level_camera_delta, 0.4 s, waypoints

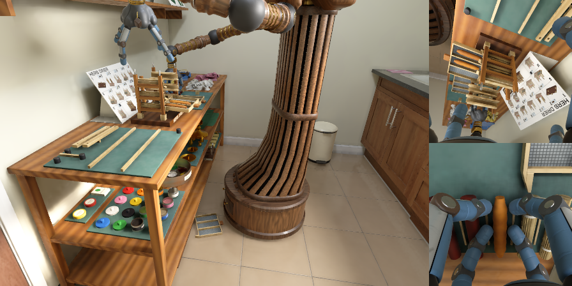R -289 473 1769, 0 100 0, -82 0 -58, 40, tips 0 -31 179, 30 0 179, 0 29 178, -29 -1 178. L -286 120 1062, -6 97 25, -54 18 -83, 180, tips 0 100 179, 146 0 157, 0 -99 179, -145 0 158. Base. Camera 1302, 0 44 90, 100 0 0

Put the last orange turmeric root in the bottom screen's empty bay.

R500504501500500500497t500503500i495500499m500498501r502501501 L500500500500500500501t500500500i500500500m500500500r500500500
